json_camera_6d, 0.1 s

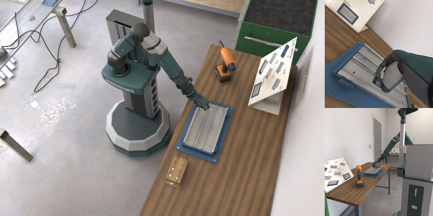R 237 3 1700, 11 56 82, 88 34 -35, 0, tips 18 38 106, 19 52 107, 7 44 67. Base. Camera 1542, -3 -53 -85
{"arm": {"position": [0.237, 0.003, 1.700], "rotation": [0.472, -0.753, 0.458, 0.875, 0.337, -0.347], "gripper": 0.000, "thumb": [0.018, 0.038, 0.106], "index": [0.019, 0.052, 0.107], "middle": [0.007, 0.044, 0.067]}, "base": [0.000, 0.000, 0.000]}

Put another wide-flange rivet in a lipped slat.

{"arm": {"position": [0.250, -0.029, 1.722], "rotation": [0.417, -0.782, 0.464, 0.902, 0.294, -0.315], "gripper": 0.000, "thumb": [0.019, 0.041, 0.105], "index": [0.019, 0.050, 0.107], "middle": [0.007, 0.044, 0.067]}, "base": [0.000, 0.000, 0.000]}
